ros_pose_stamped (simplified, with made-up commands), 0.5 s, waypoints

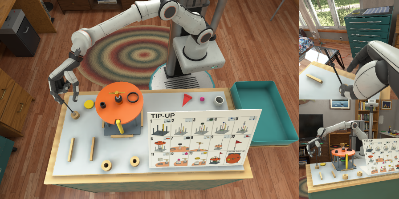R 414 -789 128, 70 0 -71, 0 -100 0, 24, tips 21 35 176, 21 98 178, 9 62 106, -14 57 94, -30 56 84. Camera 920 -484 892, -48 9 -87, 20 98 -1
pose: {position: {x: 0.4143, y: -0.7885, z: 0.1279}, orientation: {x: 0.925, y: 0.002, z: 0.381, w: 0.001}}
gripper: {position: 0.0238}
thumb: {thumb_x: 0.0209, thumb_y: 0.0347, thumb_z: 0.1762}
index: {index_x: 0.0215, index_y: 0.0983, index_z: 0.1778}
middle: {middle_x: 0.0092, middle_y: 0.0615, middle_z: 0.1059}
ring: {ring_x: -0.0137, ring_y: 0.0572, ring_z: 0.0938}
little: {little_x: -0.0300, little_y: 0.0556, little_z: 0.0844}

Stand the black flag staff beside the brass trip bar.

pose: {position: {x: 0.4148, y: -0.7884, z: 0.0885}, orientation: {x: 0.925, y: 0.002, z: 0.381, w: 0.001}}
thumb: {thumb_x: 0.0211, thumb_y: 0.0346, thumb_z: 0.1762}
index: {index_x: 0.0208, index_y: 0.0979, index_z: 0.1777}
middle: {middle_x: 0.0091, middle_y: 0.0612, middle_z: 0.1054}
ring: {ring_x: -0.0138, ring_y: 0.0573, ring_z: 0.0932}
little: {little_x: -0.0304, little_y: 0.0554, little_z: 0.0847}
